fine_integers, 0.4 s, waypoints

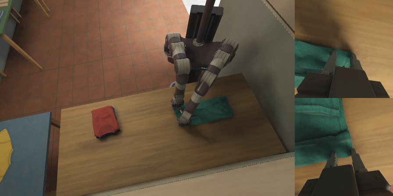R 401 -76 818, -1 0 -100, 41 -91 0, 42. L 542 -2 820, 0 0 -100, 42 -91 0, 41. Base. Camera 940 -102 2073, -41 -17 -90, -24 97 -7
40063,-7645,81812,-30709,-6601,114,4193,54199,-212,81956,30653,6735,6,4054,0,0,0

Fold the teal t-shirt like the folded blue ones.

40056,-7593,81738,-30721,-6595,96,4199,54195,-218,81746,30649,6732,11,4050,-8,7,-4
